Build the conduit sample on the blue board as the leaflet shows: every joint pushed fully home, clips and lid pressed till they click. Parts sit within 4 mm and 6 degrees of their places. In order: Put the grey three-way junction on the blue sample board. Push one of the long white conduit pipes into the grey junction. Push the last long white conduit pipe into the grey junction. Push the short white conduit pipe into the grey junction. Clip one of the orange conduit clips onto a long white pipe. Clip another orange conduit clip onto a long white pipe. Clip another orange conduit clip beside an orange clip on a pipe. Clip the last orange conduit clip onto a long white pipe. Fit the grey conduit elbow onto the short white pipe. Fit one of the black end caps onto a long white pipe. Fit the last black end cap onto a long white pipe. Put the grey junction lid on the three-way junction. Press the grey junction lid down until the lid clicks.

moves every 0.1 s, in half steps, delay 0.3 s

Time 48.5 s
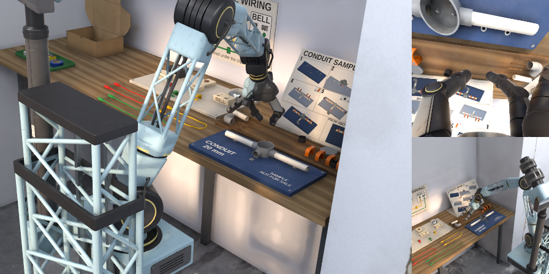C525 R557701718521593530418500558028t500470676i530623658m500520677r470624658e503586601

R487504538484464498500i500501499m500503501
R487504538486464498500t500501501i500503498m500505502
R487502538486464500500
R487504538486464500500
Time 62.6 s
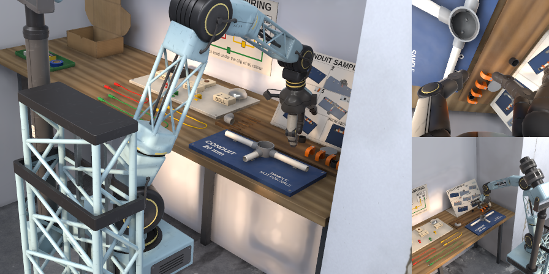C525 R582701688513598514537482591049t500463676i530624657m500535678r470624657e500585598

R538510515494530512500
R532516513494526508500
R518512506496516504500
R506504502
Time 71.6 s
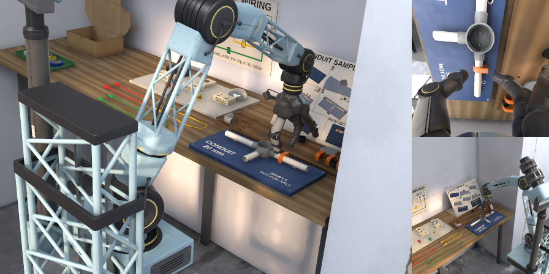C525 R571706678498600498568502573049t500463676i530622659m500535678r470623658e503586600

R582482498523500474500
R590484498518500478500i500502498
R598492502506498492500
R602500504494498508500
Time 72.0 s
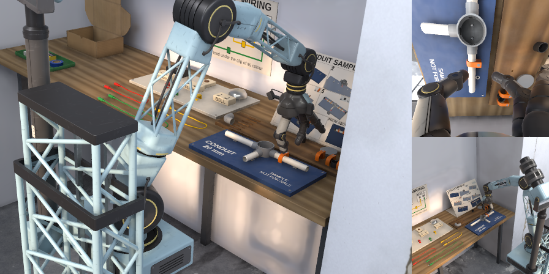C525 R578704678506600505568492573049t500463676i530622659m500535678r470624657e502585598

R596514506488500518500
R578520504486500518500
R546516503490500512500
R518508502
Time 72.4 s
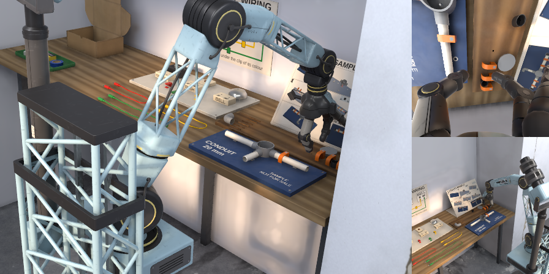C525 R598702679511599510567485573049t500463676i530625657m500535678r470624657e511589599

hold
hold
R500516498500500498500
R500530496
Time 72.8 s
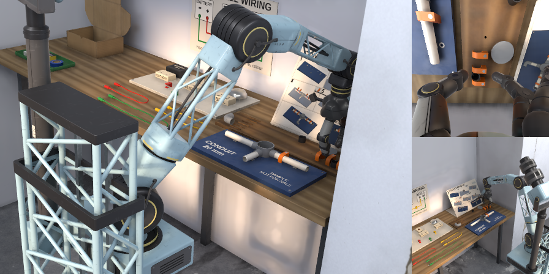C525 R609705679501600503568497574049t500463676i530625657m500535678r470624657e525598605

R502536496500500498500
R502532498
R498524498
R500518500
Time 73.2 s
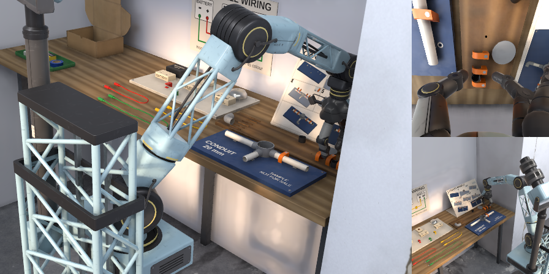C525 R609708679502600503568496574049t500463676i530625657m500535678r470624657e525598605

R500510500
hold
hold
hold
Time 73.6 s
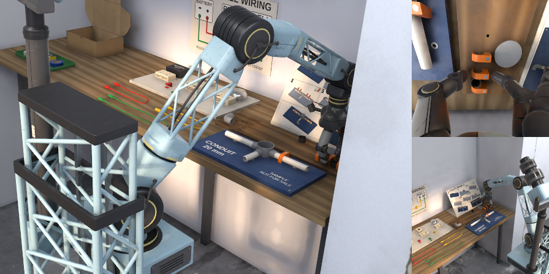C525 R609713679503600503568496573049t500463676i530625657m500535678r470624657e526599606

Rt500504500m500496500
Rt500507500m500493500
Rt500510500m500490500
Rt500504500m500498500
Rt500504499i500498502m500494499r500499501
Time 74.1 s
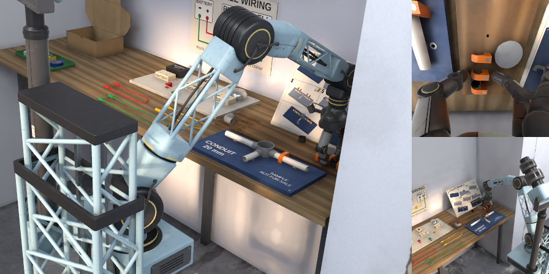C525 R609714679503600503568496574048t500463676i530625657m500534678r470624657e526599606

Rt500506498i500494505m500489497r500496503
Rt500509497i500493506m500484495r500492507
Ri500492506m500486495r500492506
Rt500510497i500492506m500486495r500492506
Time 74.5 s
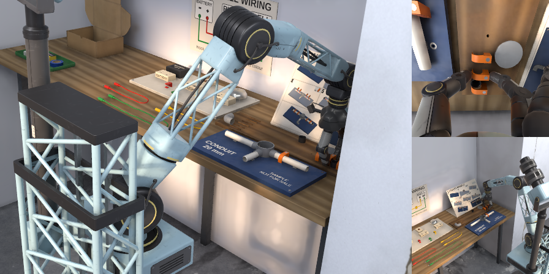C525 R609714679503600503568496574035t500470676i530624657m500528678r470624657e526599606

Ri500492506m500486496r500492506
Ri500492505r500492505
Ri500492505r500492505
Ri500492505r500493504
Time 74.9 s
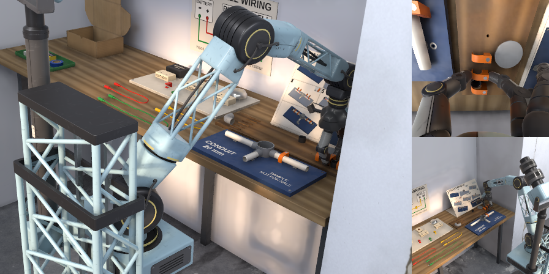C525 R609714679503600503568496574031t500471676i530615665m500525677r470615665e526599606

R500498500i500492505r500492504
R500494500
R500488500i500496502r500494503
R500482500r500494503
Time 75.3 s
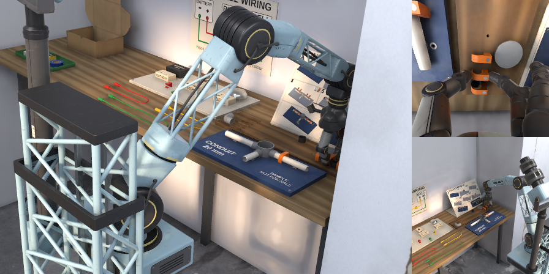C525 R609714679503600503568496574031t500471675i530605671m500525678r470605671e526599606

R496470500
R492450502502500498500i500498500
R470448511508500492500
R434464521516500484500i500497501
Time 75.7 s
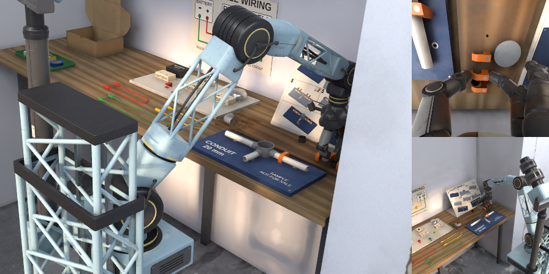C525 R609712679503600503568496574031t500471675i530599675m500525678r470597675e526598606

R407482528520500478500
R399486530523500474500
R399490532522500476500
R399490534520500480500
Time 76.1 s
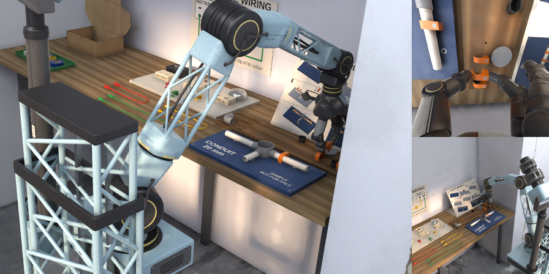C525 R602704681508599509567487573031t500471675i530596675m500525678r470595676e516592602

R401494534
R403500536496500506500
R407508538484500518500
R409510538477498526500e523510528
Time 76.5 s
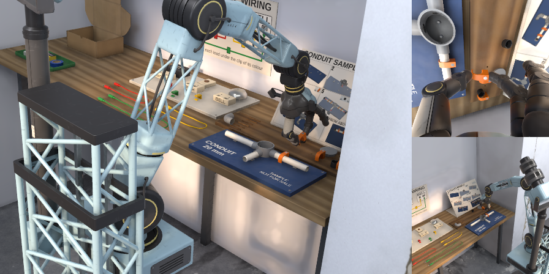C525 R581701688525594524563465569031t500471675i530595676m500525678r470595676e494582595

R407510538475498528500
R409512538473500527500
R425520533478500524500
R456534519486500516500
